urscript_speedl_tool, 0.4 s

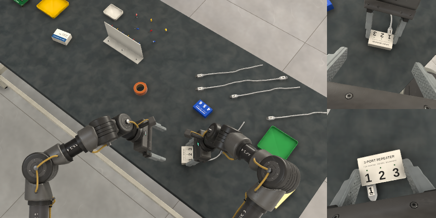R -35 1650 654, -53 85 1, 2 0 100, 69. L -132 1543 656, 64 77 -1, -2 0 -100, 110. Camera 1671, -7 89 46, 100 8 0

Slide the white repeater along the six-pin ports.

speedl(in_tool([0.000, -0.002, 0.002, 0.00, 0.00, 0.00]), a=5) # right
rq_move(34) # right
speedl(in_tool([0.000, 0.000, 0.000, 0.00, 0.00, 0.00]), a=5) # left
rq_move(0) # left
